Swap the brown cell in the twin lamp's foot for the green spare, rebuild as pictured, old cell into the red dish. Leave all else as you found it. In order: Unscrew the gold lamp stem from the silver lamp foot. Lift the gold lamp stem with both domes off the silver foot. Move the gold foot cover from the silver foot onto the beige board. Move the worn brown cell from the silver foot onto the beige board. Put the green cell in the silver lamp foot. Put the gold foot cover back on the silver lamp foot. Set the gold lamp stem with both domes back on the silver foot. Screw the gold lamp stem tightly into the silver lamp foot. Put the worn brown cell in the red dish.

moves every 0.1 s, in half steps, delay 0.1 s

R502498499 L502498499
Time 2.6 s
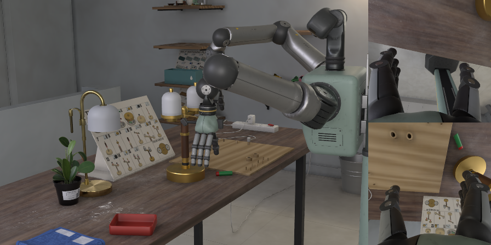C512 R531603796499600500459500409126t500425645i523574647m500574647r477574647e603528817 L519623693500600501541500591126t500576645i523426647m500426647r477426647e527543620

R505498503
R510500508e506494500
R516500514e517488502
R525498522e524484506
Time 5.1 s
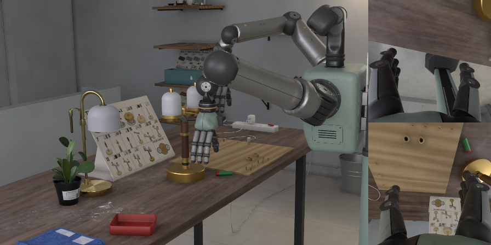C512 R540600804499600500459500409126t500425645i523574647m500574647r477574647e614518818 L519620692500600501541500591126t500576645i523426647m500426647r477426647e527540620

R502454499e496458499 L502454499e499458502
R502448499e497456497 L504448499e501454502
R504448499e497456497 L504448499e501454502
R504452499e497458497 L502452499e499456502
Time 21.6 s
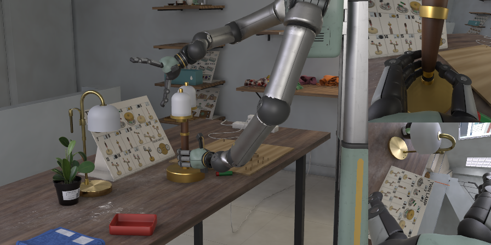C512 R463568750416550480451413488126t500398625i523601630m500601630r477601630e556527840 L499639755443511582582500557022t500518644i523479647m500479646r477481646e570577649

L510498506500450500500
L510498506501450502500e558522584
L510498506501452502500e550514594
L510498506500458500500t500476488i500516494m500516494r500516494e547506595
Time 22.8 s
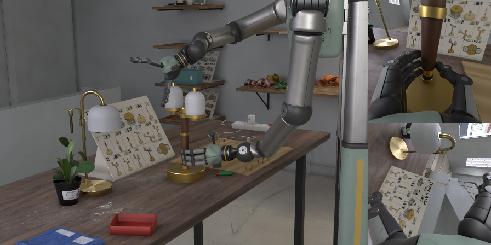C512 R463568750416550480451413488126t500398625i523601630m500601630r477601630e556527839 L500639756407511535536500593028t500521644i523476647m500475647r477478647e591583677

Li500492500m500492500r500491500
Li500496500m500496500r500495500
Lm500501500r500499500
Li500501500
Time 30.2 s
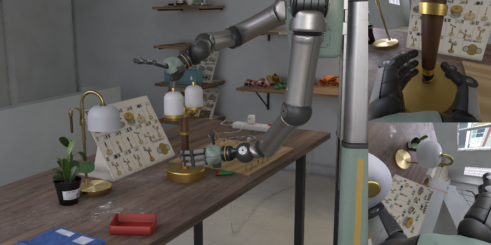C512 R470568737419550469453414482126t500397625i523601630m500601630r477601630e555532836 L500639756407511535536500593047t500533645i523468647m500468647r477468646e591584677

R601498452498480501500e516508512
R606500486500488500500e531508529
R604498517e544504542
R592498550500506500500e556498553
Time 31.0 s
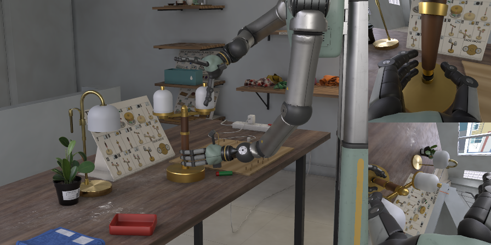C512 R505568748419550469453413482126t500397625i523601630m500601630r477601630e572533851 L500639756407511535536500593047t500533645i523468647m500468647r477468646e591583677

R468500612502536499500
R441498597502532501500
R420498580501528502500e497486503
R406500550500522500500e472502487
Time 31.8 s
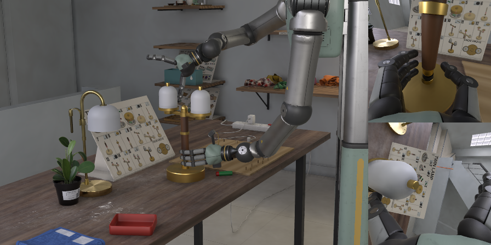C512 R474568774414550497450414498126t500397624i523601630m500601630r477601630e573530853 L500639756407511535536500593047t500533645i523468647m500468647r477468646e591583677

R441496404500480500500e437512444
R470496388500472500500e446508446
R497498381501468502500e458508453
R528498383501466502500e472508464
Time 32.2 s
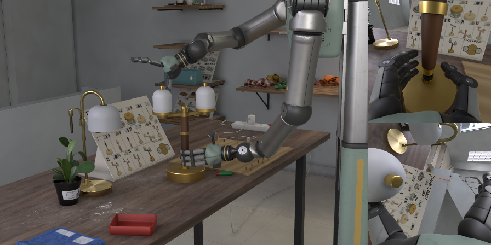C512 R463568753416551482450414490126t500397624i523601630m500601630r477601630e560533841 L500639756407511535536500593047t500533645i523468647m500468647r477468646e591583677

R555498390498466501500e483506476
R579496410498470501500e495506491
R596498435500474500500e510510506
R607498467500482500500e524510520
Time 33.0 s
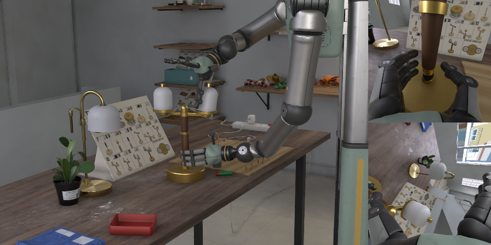C512 R498568734423550460455414477126t500397625i523601630m500601630r477601630e563536842 L500639756407511535536500593047t500533645i523468647m500468647r477468646e591583677

R540500601500526500500e572484559
R512500613500532500500e564476551
R483498614501534502500e550474540
R455500608502534501500
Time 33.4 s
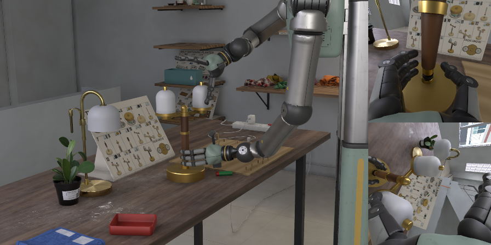C512 R504568757417550476451414487126t500397625i523601630m500601630r477601630e579533855 L500639756407511535536500593047t500533645i523468647m500468647r477468646e591583677

R434500593502532501500
R415498569502526499500
R404500543502520499500e465510478
R401500508500512500500e444516463
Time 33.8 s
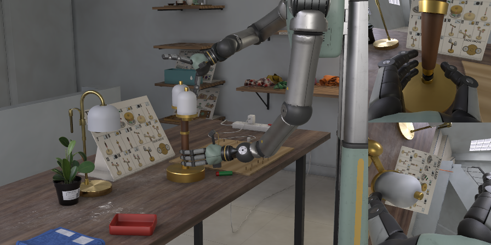C512 R488568776414550495450414497126t500397625i523601630m500601630r477601630e582530858 L500639756407511535536500593047t500533645i523468647m500468647r477468646e591583677

R400498475500502500500
R413496447500492500500
R432496425501486502500
R455498417501482502500e446506453
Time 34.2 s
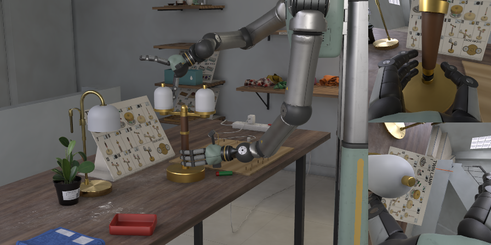C512 R468568769414551494449414497126t500397624i523601630m500601630r477601630e569534848 L500639756407511535536500593047t500533645i523468647m500468647r477468646e591583677

R476498419500480500500e457500462
R492498432500482500500
R500496446500484500500
R504498462500490500500
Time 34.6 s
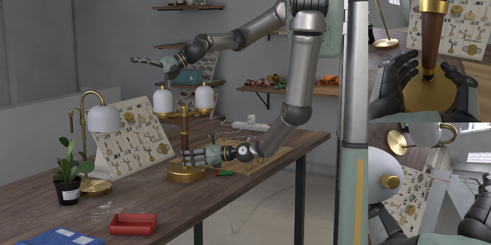C512 R463568753415551483450414490126t500397624i523601630m500601630r477601630e560535839 L500639756407511535536500593047t500533645i523468647m500468647r477468646e591584677

R506498476500494500500
R505498488
hold
hold
hold
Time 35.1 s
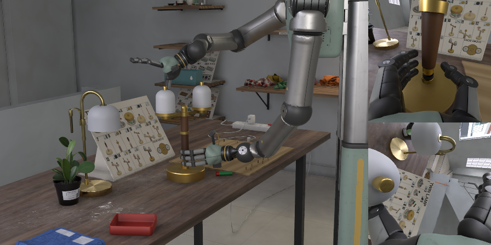C512 R463568749416551479451414488126t500397624i523601630m500601630r477601630e558536837 L500639756407511535536500593047t500533645i523468647m500468647r477468646e591584677

Rt500502501m500501500
Rt500508507m500494505
Rt500517514i500501500m500483512r500501500
Rt500524518i500502499m500475516r500502499
Rt500522516i500501500m500478513r500501500
hold
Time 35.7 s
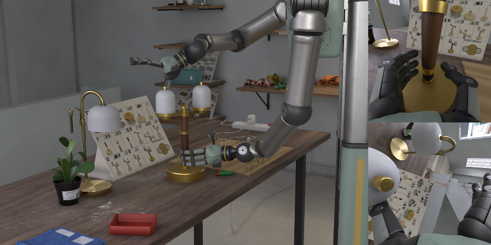C512 R463568749416551479451414488126t500409635i523602629m500588639r477602629e558536837 L500639756407511535536500593047t500533645i523468647m500468647r477468646e591583677

hold
hold
hold
R501498512t500505500m500496500 L501492498500506500500t500498500i500503500m500503500r500503500
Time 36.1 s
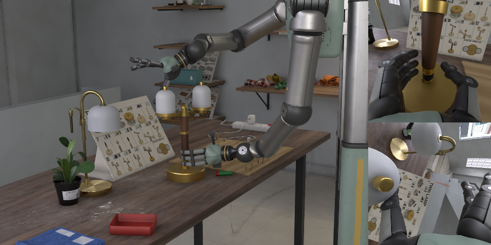C512 R463568749416551479451414488126t500423645i523603629m500575646r477603629e558536837 L500639756407511535536500593047t500533645i523468647m500468647r477468646e591583677

R500496531500502500500t500507500m500492500 L499486496501516502500t500494499i500504499
R497492557499506502500t500510500m500490500e523486531 L498476494502530501500t500499500i500502500m500501500r500501500
R495490580499510502500t500511500m500489500e529478540 L498466494504540501500t500496500i500503500m500503500r500502500
R493488595500512500500t500510500m500489500 L498460492505548503500t500501501i500500501m500501500r500501500
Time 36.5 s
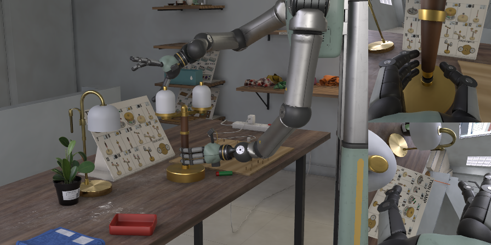C512 R462567756416550481451413489119t500430645i523603629m500567647r477603629e561535841 L500636756412510546546500589042t500530644i523471646m500471647r477470646e587584667

R492488602500512500500t500508500m500489500 L496456493505552503500
R494488601500510500500t500506500m500489500 L496456495505552503500i500499500m500499500
R496490601502510499500t500506499m500489500e540474539 L496458495505552503500e419454431
R503496596506506498500t500506499m500488500e537470538 L496458495505552503500e417450446
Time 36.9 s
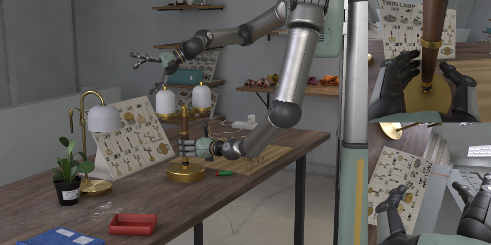C512 R460565778414550488450413493096t500440646i523603629m500554647r477603629e570530851 L499627755434507575575499567041t500530645i523471647m500472647r477471646e574577645

R515506585514500496500t500507499m500488500 L495456495505552503500
R535524567524488489500t500508500m500488500 L495458495505552503500
R554540554535478484500t500509500m500488500 L492456494505552503500t500498500i500502500m500502500r500501500
R567552542544468480500t500509500m500489500 L495460495504550501500t500495500i500505500m500505500r500505500
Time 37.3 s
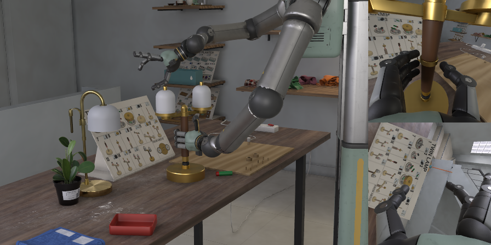C512 R463567796416554492447416484076t500447645i523603629m500541647r477603629e579524859 L499619755466503594594499534043t500531645i523471647m500471647r477471646e558567635

R572558534546464477500t500509500m500495500 L495466497504542501500
R575562533546460477500t500509500m500496500 L498476499502528501500t500495500i500505500m500505500
R575562533544456478500t500509500 L500486500502516501500t500495500i500505500m500505500r500505500
R577562533541454476500t500510500m500498500 L502492499t500495500i500505500m500505500r500500501
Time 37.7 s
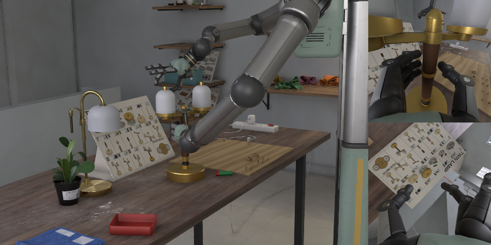C512 R478581805427568493446437444058t500456645i523603629m500532647r477603629e586520864 L498612755494501600600500506034t500526645i523475647m500475647r477475646e547559636

R575560532539452477500t500501500m500498500 Lt500495500i500505500m500505500r500499500
R575562532537450477500t500508499i500497502m500485497r500497502e515484508 Lt500495500i500505500m500505500r500499500
R575562533535448476500t500501500i500501500m500499500r500500501 Lt500499499i500501499m500501499r500502499
R575562533531448477500t500505500r500501500 Lt500488495i500508497m500507497r500509498
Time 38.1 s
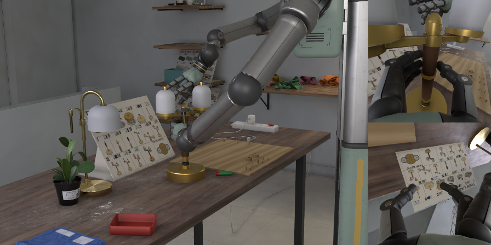C512 R494595813443582492465467413048t500463645i523602630m500528647r477602629e592516866 L498611755497500600600500503026t500522645i523479647m500479647r477474647e545559637

R573562532529446478500t500504500i500502499m500507501 Lt500476489i500514495m500514495r500515496
R572560530527446478500 Lt500468483i500519493m500519493r500519494
R566554528521450480500t500502500
R549540520515464486500r500501499 Lt500470485
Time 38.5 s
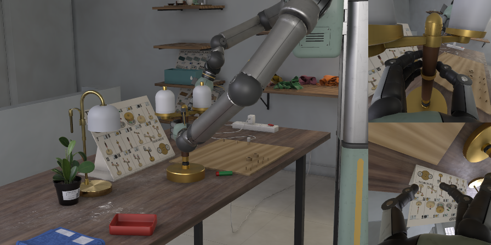C512 R510609820460591493500492400044t500468645i523603629m500529647r477602630e596515868 L498611755497500600600500503023t500520644i523480646m500480646r477476646e545559637

R532524512510478491500 L503498497500496500500t500471485
R516510504505488495500 L505498496500484500500r500519494
L508498498500472500500e534516480
L508498498500462500500e545522482
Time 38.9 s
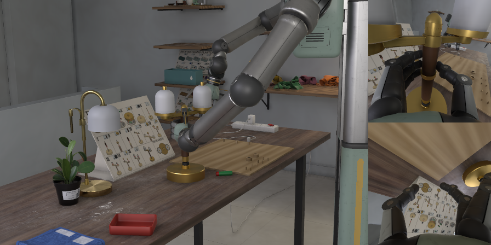C512 R518616824469595493520499402044t500468645i523603629m500530647r477601630e597516868 L499611755492500600600500508022t500519644i523480646m500479646r477476647e548560635

L510498499500456500500
L510498499501454502500
L511498501501454502500
L511498501500454500500
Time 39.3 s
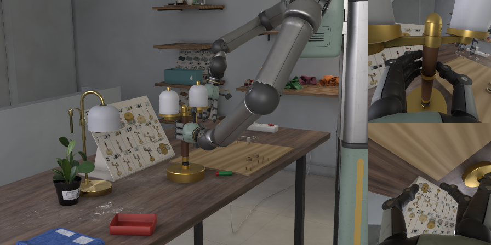C512 R518616824469595493520499402044t500468645i523603629m500530647r477601630e597516868 L499611755463500593593500537022t500519643i523479646m500479646r477477647e559566632

L511498501500454500500
L511498503500452500500
L511498503500452500500e559542559
L512498505500452500500e556540570
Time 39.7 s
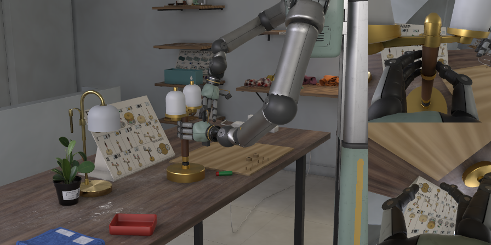C512 R518616824469595493520499402044t500468645i523603629m500530647r477601630e597516868 L499611755434500575575500566022t500519643i523479647m500479646r477477647e572575638

L510498506498454501500e560536583
L505500505498454501500e559530594
R501498498 L505498503500456500500
L504494501500468500500
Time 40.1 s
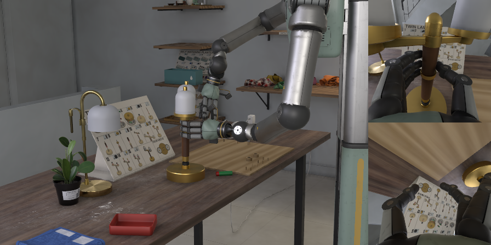C512 R518616824469595493520499402044t500468645i523603629m500530647r477601630e596516868 L500611756412500548548501588022t500519643i523480646m500479646r477476647e585582655

L504488499500480500500t500472486i500519493m500519493r500519493
L501482498500490500500
L502474499
L501474498
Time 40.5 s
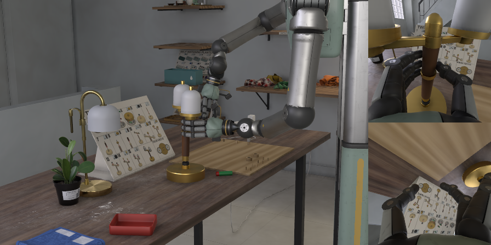C512 R518616824469595493520499402044t500468645i523603629m500530647r477601630e596516868 L501610756406501533533501594022t500519643i523480646m500479646r477477647e590584665

L501476498
L502480499
L502484499
hold
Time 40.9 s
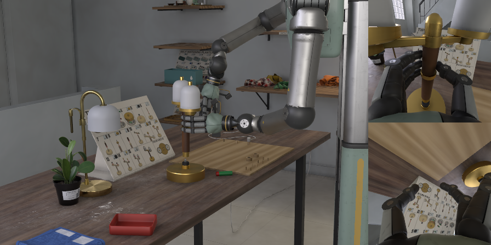C512 R518616824469595493520499402044t500468645i523603629m500530647r477601630e596516868 L501606756405501533533501595022t500519643i523480646m500479646r477477647e590584664

L501494498
hold
hold
hold
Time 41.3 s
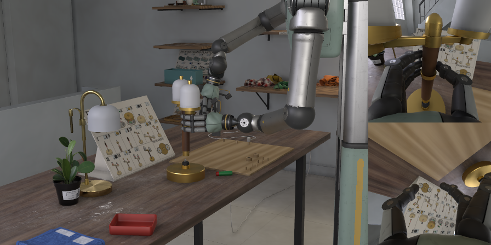C512 R518616824469595493520499402044t500468645i523603629m500530647r477601630e596516868 L500605756405501533533501595022t500519643i523480646m500479646r477477647e590584664

hold
hold
L503494497
hold
L503496497
Lt500473487
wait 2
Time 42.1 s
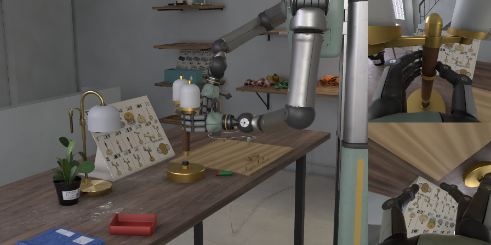C512 R518616824469595493520499402044t500468645i523603629m500530647r477601630e596516868 L501605756405501533533501595022t500519643i523480646m500479646r477477647e590584664

R499500488 L504488499
R495504472 L503480495
R489510451502500499500 L505476480
R484516434 L508480462e496496464
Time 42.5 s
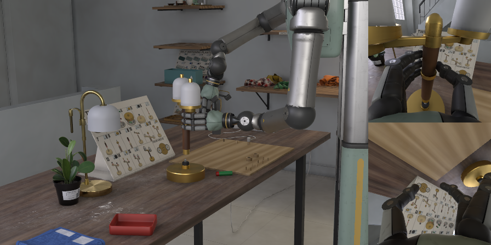C512 R517617820469595493520499402044t500468645i523603629m500530647r477601630e595517867 L501603756405501533533501595022t500519644i523480646m500480646r477477647e590584663

R480518420 L513488442e500494448
R479520416 L517492431502500501500e507492440
R478522413 L519496426e509488435
R479520415 L518494429e508486438
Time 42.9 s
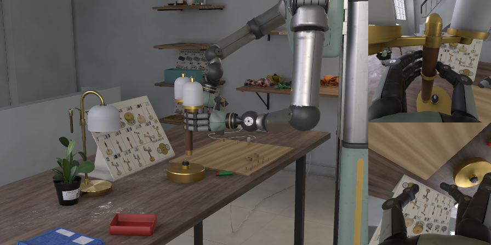C512 R512622803470595494520500402044t500468645i523603629m500530647r477601630e583524861 L504602743405500533533500595022t500519644i523480646m500480646r477477646e591582652

R479520416 L518496429e509484440
R479522416 L516496429e509480440
R479522415 L517496427e509478440
R477522415502500501500 L517496427e509476442
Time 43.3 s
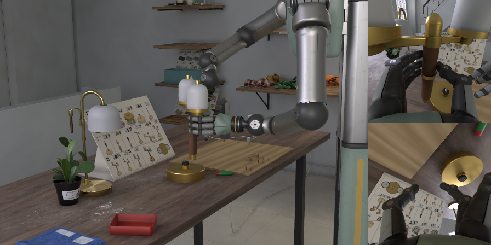C512 R507627785470595494519500402044t500468645i523603629m500530647r477601630e570532850 L507602728405500533533500595022t500519644i523480646m500480646r477477646e594578638

R479520415 L517496427e507472442
R479520415 L517496427e508470444
R479520423 L516496429e507470448
R481518431 L517496431e507468450
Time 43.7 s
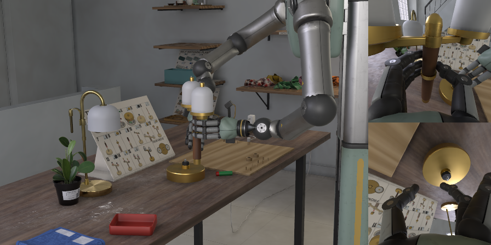C512 R502632766470595495519501402044t500468645i523603629m500530647r477601630e559539836 L511602712405500533533500595022t500519644i523480646m500480646r477477646e596572625

R488512449 L518496429e505466451
R495506468 L518496429e506464453
R501502487 L517496433502498501500e505466459
R501498498 L517496440
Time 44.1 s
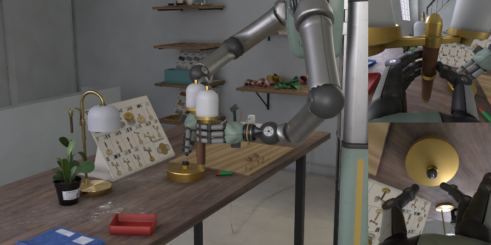C512 R499635756470595495519501402044t500468645i523603629m500530647r477601630e554543825 L514602696405500532532500595022t500519644i523480646m500480646r477477646e598564613

R502498501 L513496455
L509496473
L505496488
hold
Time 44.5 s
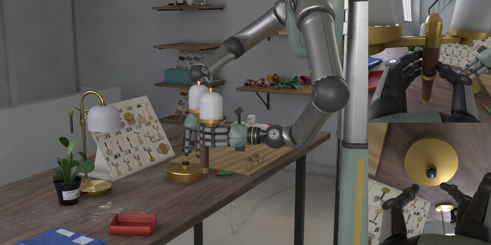C512 R499635756470595495519501402044t500468645i523603629m500530647r477601630e554543825 L516602687405499532532499595022t500519644i523480646m500480646r477477646e599559607

hold
hold
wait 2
R503498503 L503496503
R504498505 L504496505
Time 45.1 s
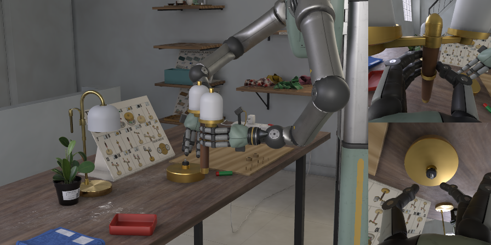C512 R499635756470595495519501402044t500468645i523603629m500530647r477601630e554543825 L516603687405499532532499595022t500519644i523480646m500480646r477477646e599559607

hold
Lt500473488m500519493r500519493
hold
R502500501
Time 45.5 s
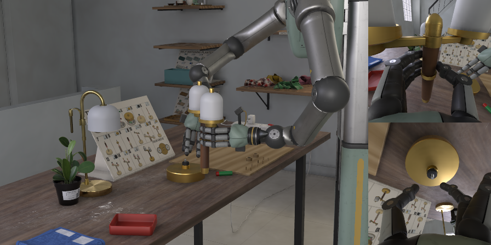C512 R499635757470595495519501402044t500468645i523603629m500530647r477601630e554543825 L516603688405499532532499595022t500520644i523480646m500480646r477477646e599559607

R502506499
R501514496
R500526492
R500536492500502500500e497510482
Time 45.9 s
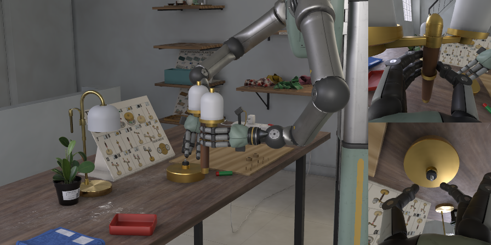C512 R499637756470595495519501402044t500468645i523603629m500530647r477601630e554543825 L516603688405499532532499595023t500520644i523481646m500480646r477478646e599559607

R500536494
R501532498
R504528499
R505524503
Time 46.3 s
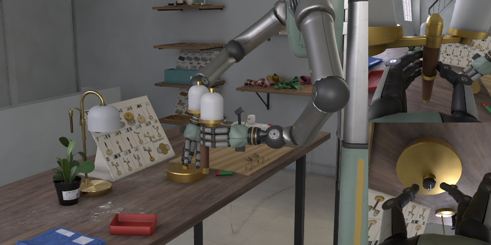C512 R499645754470595495518501402044t500468645i523603629m500530647r477601630e554546821 L516603688405499532532499595023t500520644i523481646m500480646r477478646e599559607

R502516501
R502508501
hold
hold
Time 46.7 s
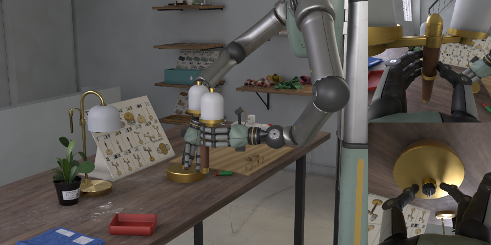C512 R499648754470595495518500402043t500468645i523603629m500529646r477601630e554547820 L516603688405499532532499595023t500520644i523481646m500480646r477478646e599559607

hold
R503498503t500502500m500499501r500501499
Rt500505500m500496501
hold
Rt500505500m500495500
Rt500505500m500494500
Rt500505500m500494500
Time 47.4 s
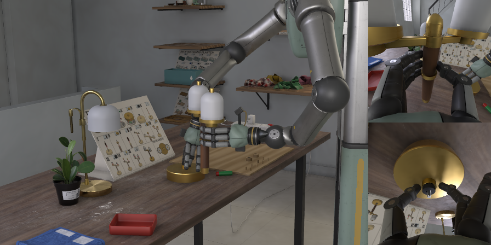C512 R499648754470595495519500402036t500472645i523603629m500526647r477601631e555547820 L516603688405499532532499595023t500520644i523481646m500480646r477478646e599559607

Rt500505500m500494500
Rt500501500m500494500
Rm500498499
Rt500510496i500498501m500484494r500500499
Rt500521492i500495504m500471486r500497502
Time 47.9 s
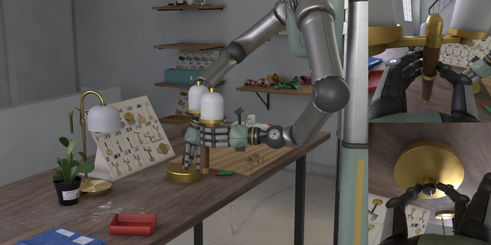C512 R499648755470595495519500402029t500475645i523603629m500522647r477601631e555547820 L516603688405499532532499595023t500520644i523481646m500480646r477478646e599559607

Rt500521492i500494505m500469486r500494505
R502494501t500514495i500494505m500479492r500493505
R502490501i500494505r500495504
R500482500t500516494i500494505m500475490r500496503
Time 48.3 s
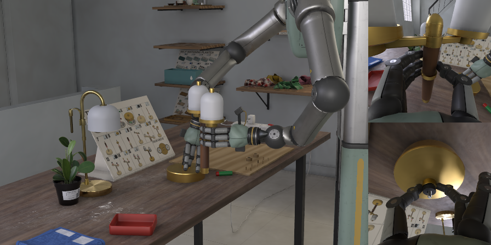C512 R499648755470595495519501402025t500478644i523596634m500521646r477592638e555547820 L516603688405499532532499595023t500520644i523481646m500480646r477478646e599559607

R500472500t500518493i500493505m500471487
R502462499t500521492i500493504m500468485
R502454501t500523490i500496503m500465482
R502446501t500525489i500496503m500464481
